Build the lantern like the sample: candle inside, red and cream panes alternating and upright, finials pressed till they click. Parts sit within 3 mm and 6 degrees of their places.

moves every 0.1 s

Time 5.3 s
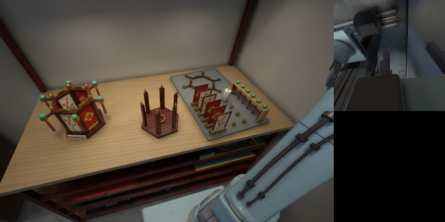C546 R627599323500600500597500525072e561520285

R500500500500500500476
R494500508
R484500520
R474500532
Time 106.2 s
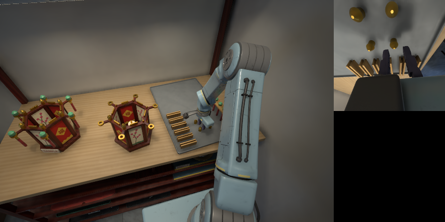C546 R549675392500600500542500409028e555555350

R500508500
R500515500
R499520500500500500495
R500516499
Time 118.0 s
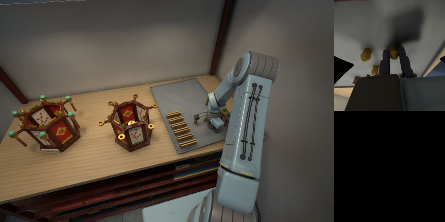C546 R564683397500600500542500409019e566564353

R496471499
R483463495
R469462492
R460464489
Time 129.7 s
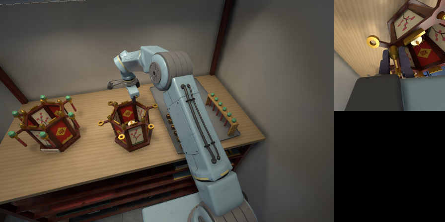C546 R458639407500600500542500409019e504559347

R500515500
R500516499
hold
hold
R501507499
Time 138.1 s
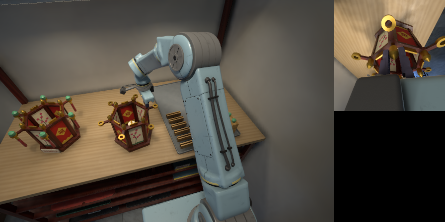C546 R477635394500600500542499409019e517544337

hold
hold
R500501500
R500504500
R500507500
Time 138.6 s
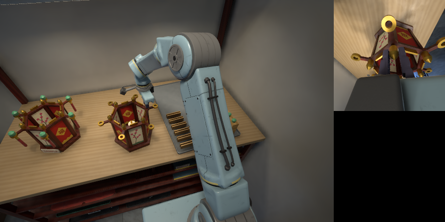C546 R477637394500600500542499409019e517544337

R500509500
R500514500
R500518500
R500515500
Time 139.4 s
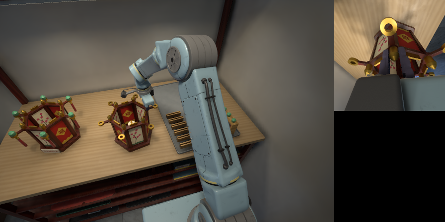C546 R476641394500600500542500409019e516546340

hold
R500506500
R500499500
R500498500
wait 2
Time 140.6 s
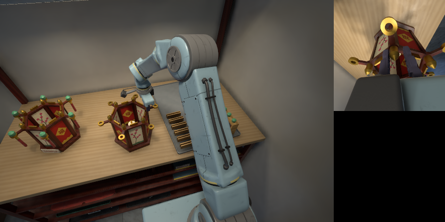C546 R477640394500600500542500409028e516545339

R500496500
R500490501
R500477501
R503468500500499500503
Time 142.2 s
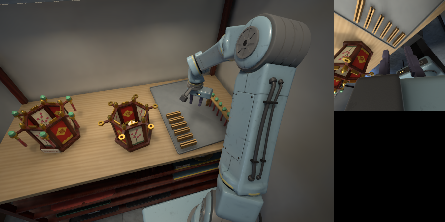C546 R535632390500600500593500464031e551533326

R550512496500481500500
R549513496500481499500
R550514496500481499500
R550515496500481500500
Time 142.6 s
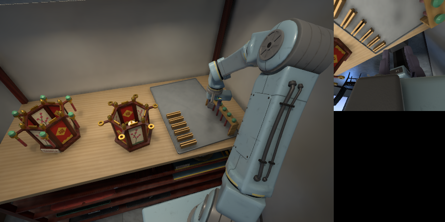C546 R557637388500600500600500492031e563535325

R549516496500481500500
R548518497500481500500
R547521497500482499500
R544523496500483499500e533517501
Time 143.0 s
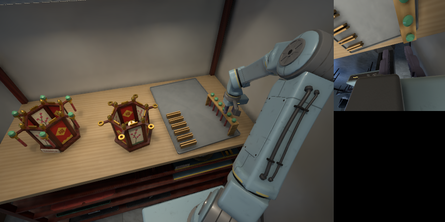C546 R578646386500600500598500520031e576540325

R535524497500486500500e529518503
R527525498500491500500e521516505
R513516499
R504505499500499500500
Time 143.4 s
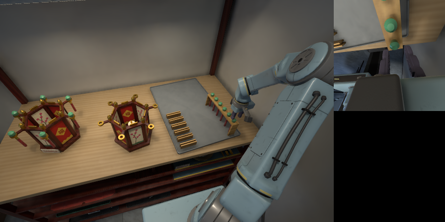C546 R587654386500600499595500532031e586547327

hold
hold
R499503501
R499507501
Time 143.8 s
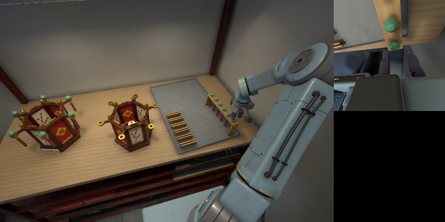C546 R587655386500600499595500532031e586547327

R500513501
R500515500500500500495
R500512500
R501506501
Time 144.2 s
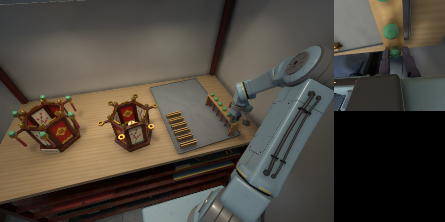C546 R587660386500600499595501532026e587550330

R501502500
hold
hold
R500500500500500500474
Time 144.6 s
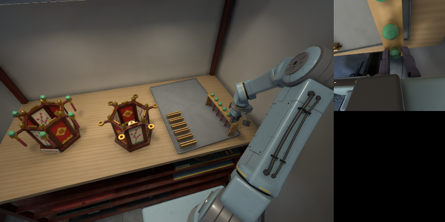C546 R587661386500600499595500532026e587551330

hold
hold
hold
hold
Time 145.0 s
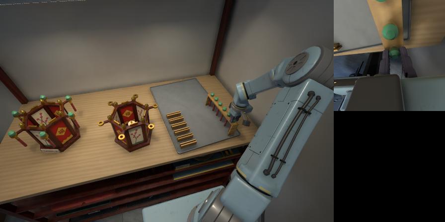C546 R587661386500600499595500532021e587551330

hold
hold
hold
R500484500
R500467500
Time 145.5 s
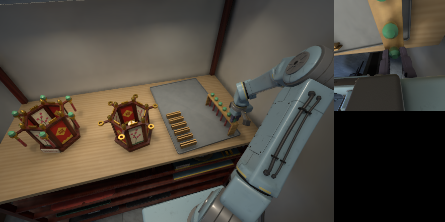C546 R587660386500600499595501532021e587549329

R500454500
R500449500
R499451500500500500500
R495457499
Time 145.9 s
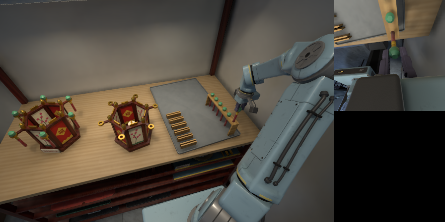C546 R587640386500600500595500532021e581539320

R482463499500502500500e485484485
R467470497500503500500
R456475496500504500500
R451479495500505500500
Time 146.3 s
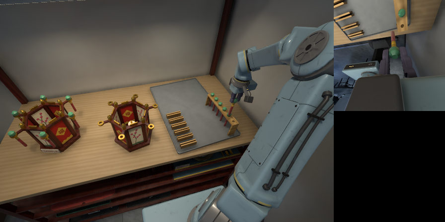C546 R574623385500600500596500528021e572532314

R449481495500505500500
R448483495500504501500
R448484495500504501500
R448485494500505500500
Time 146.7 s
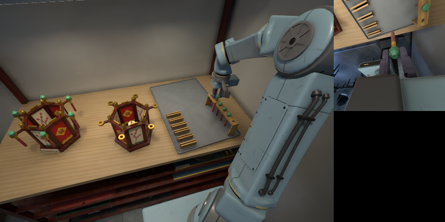C546 R552615382500600500598500521021e560527311

R448486494500505500500e481495497
R447487495499505500500
R447487495500505501500
R446488495500504501500
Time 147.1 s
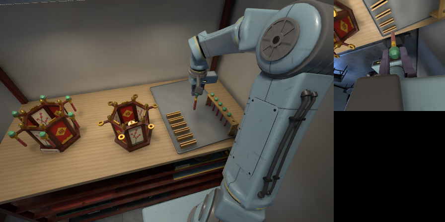C546 R528609380500600500599500513021e551525309

R447489494500504500500
R446490495500505500500
R446491494500505500500
R446492494500504500500
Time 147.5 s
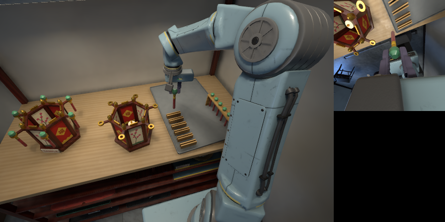C546 R505605377501600500600499506021e542525312

R446493495500504501500e484506514
R446493494500505501500
R447494494500505500500
R446496494500505500500
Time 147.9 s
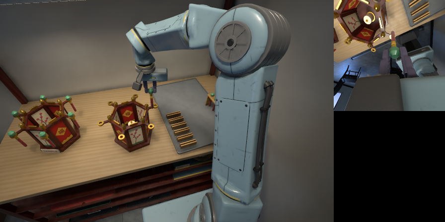C546 R481601375501600500600499499021e534528318

R446498495500505500500
R447499495500504500500
R446500494500504501500
R446502494500505501500e468518517
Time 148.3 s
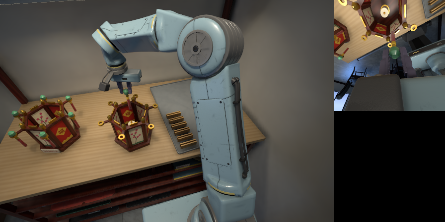C546 R457601373501600500600499492021e520533324

R446506494500505500500
R446510495500505500500
R448517494500505500500
R455524495500504501500
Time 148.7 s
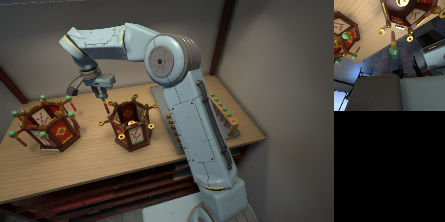C546 R434605370501600500599499484021e503544330

R468530497500503501500
R482530498500502500500
R492519499
R498506500
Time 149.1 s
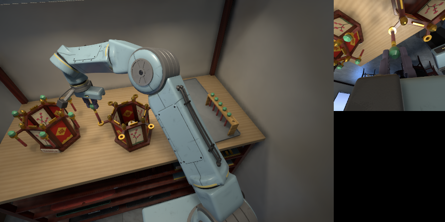C546 R424616369501600500598499481021e495551333

hold
hold
R501503500
R501506500
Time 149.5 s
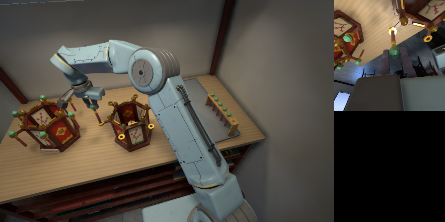C546 R424617369501600500598499481021e495551333

R501512500
R501520500e501506507
R500529500e500509510
R499535501e497512510
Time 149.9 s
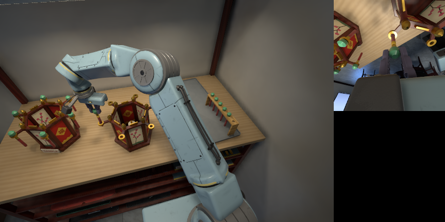C546 R424626369501600500598499481021e495553336

R499535500e496512509
R500532500e497511508
R501523500
R500514500
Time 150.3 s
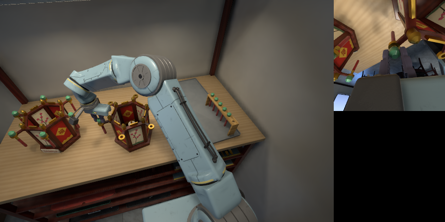C546 R424639369501600500598499481021e493558339

R500506500
hold
hold
R500500500500501500510
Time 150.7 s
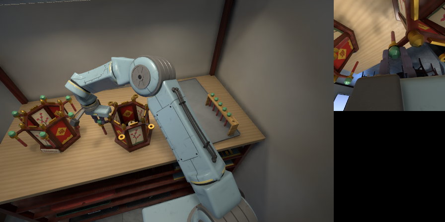C546 R424641369501600500598499481021e493559340

R500500500500501500509
hold
hold
hold
hold
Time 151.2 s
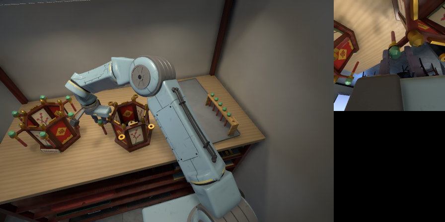C546 R424641369501600500598499480030e493559340

R499496500
R499490500
R499478500
R502468501
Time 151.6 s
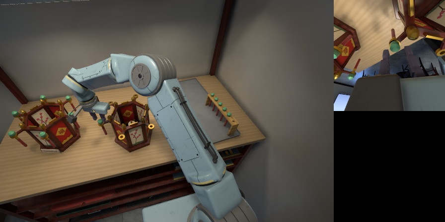C546 R424634369501600500598499480030e493557338

R514468502500498500500
R528476504500497500500
R541484508500496500500
R548491509500495500500e539481499
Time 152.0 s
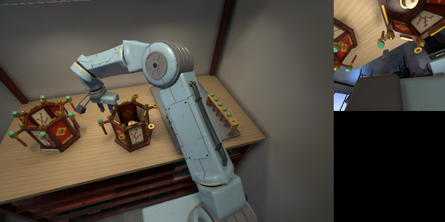C546 R438624372501600500599499485030e503548336

R551496509500495500500e541483499
R553499509500495500500
R552501509500495500500
R551502509500495500500
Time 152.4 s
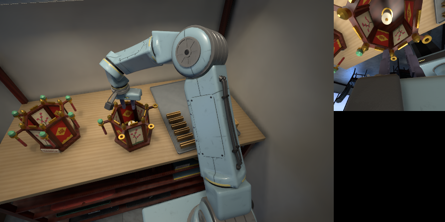C546 R461624375500600500600500493030e520540334

R552504510500495500500
R552504509500496500500
R552505509500495499500e532493496
R552506509500495499500
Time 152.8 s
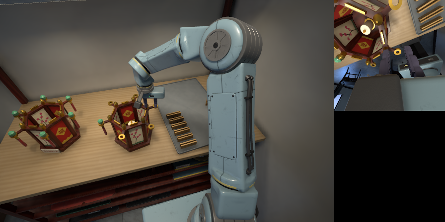C546 R484626379500600500600500501030e534536331

R551507509500495500500
R552507509500496500500
R552508509500496500500
R552509509500495499500
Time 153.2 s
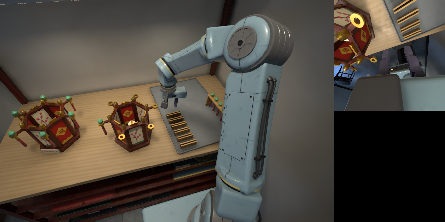C546 R506630383500600500600500508030e546535329

R552509509500495499500e528503498
R552509509500495500500
R551510509500495500500
R550510509500495500500
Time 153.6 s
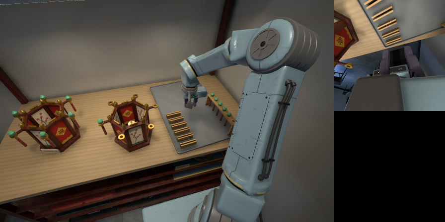C546 R529634387500600500599500516030e558536328

R551511509500496500500
R552512509500496499500
R551513509500495499500e529512502
R550514508500495500500
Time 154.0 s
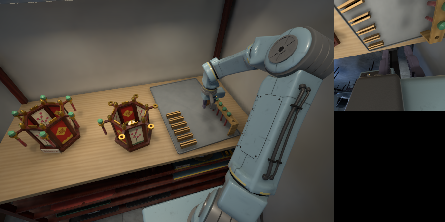C546 R552639391500600500597500523030e570540328

R551515508500496500500
R550515508500495500500
R549518509500495500500
R547520508500496500500
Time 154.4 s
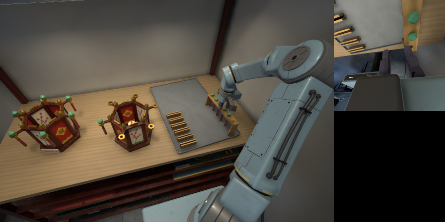C546 R571645394500600499596500529030e582547330

R538522506500497499500
R528522504500498499500e519518506
R514514503e512512503
Re504504501
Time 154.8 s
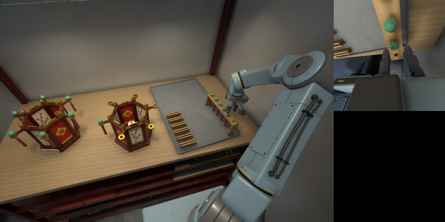C546 R584654396500600499595500532030e590554332

hold
hold
R499503500
R499507500
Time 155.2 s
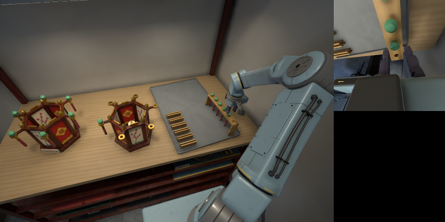C546 R583655396500600499595500532030e590554332

R499513501
R500516500500500500495
R501512500
R501506500
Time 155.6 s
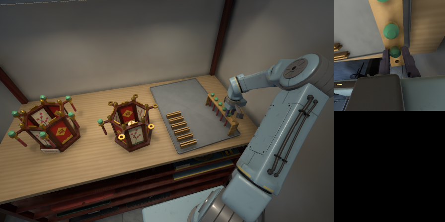C546 R583660396500600499595500532025e591557334

hold
hold
R500500500500500500475
hold
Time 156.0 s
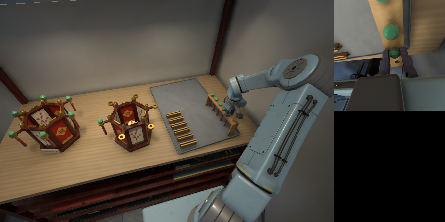C546 R583660396500600499595500532022e591558335

hold
hold
hold
hold
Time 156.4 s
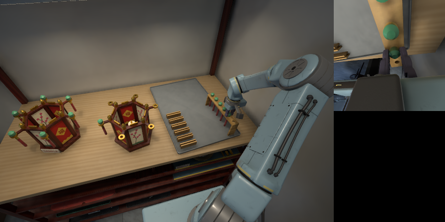C546 R583660396500600499595500532021e591558335

R500485500
R500469500
R500456500
R500451500
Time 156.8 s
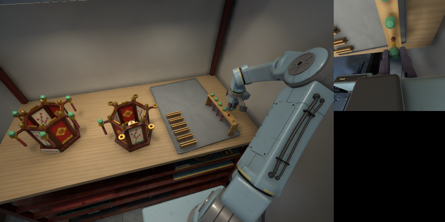C546 R584646397501600500595499532021e588551330

R500452500
R498456499e492483484
R486464495
R472471490
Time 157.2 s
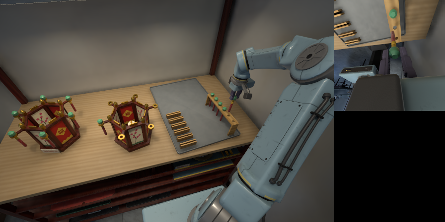C546 R579628395500600500595500532021e583543323

R460478486
R455482484
R453486483
R452488482e479485488
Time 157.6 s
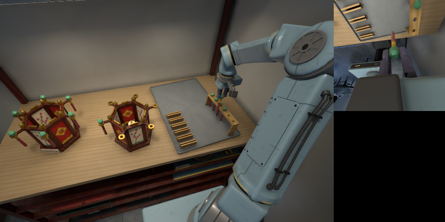C546 R560621388501600500595499532021e573534317

R452489482
R451489482
R451490483
R451491482
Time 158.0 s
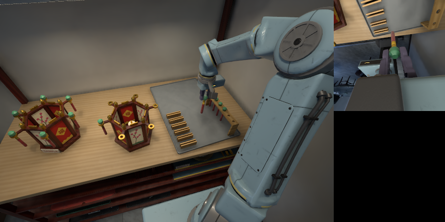C546 R538616380501600500595499532021e563528312

R451492482500499501500
R450493482e482494495
R450494482e483496497
R451494482e482496498
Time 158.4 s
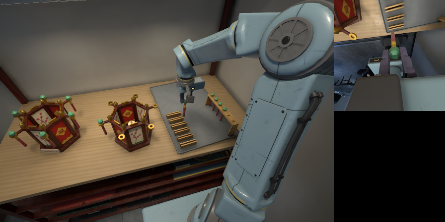C546 R517613372501600500594500533021e554525310

R451495482e481497499
R450495482500500500500e481499501
R450496482e482500504
R451497482e482501507
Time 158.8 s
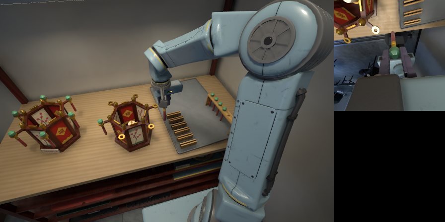C546 R498611365501600500594499533021e545524310

R451498481e481503509
R451499482e480505511
R450500482e478506513
R450501482e476508514
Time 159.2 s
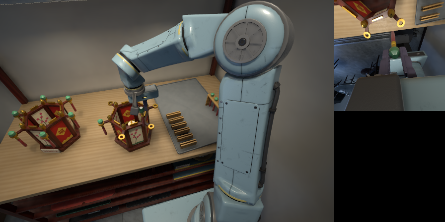C546 R473611356501600500594499533021e536526315

R450503482e474509515
R453507482e472511516
R462513485
R471516489
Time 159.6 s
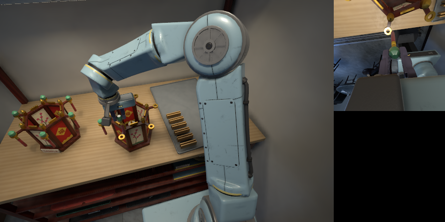C546 R454615349501600500594499533021e525531321

R485511495
hold
hold
hold
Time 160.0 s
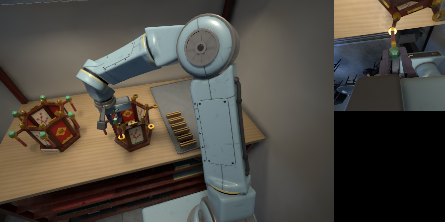C546 R452617348501600500594499533021e521532323

R501502500
R501505500
R501512500
R500520500
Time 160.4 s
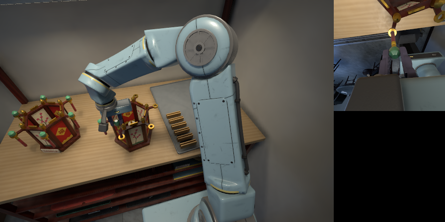C546 R452621348501600500594499533021e521533324

R499529500
R499535500
R500535500
R500532500e492514516
